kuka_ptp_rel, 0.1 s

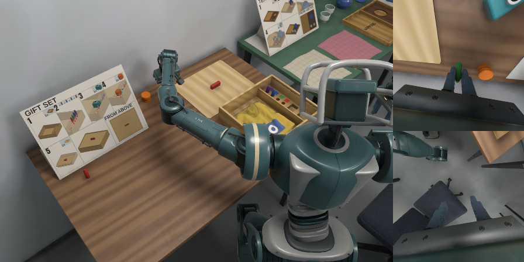R joints 137 79 -118 131 -72 98 -54, 311 -311 177, 1 0 -100, 96 27 0, 55. L joints 88 58 -88 55 80 -75 31, 581 548 76, 25 16 -96, -53 85 0, 15. Torso joints 290. Base. Camera -618 383 1172, 64 1 -76, 2 -100 1

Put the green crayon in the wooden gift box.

L: PTP_REL {A1 1.00, A2 -0.07, A3 0.42, A4 0.49, A5 -0.42, A6 -1.45, A7 0.82}
L: GRIP(11.0)
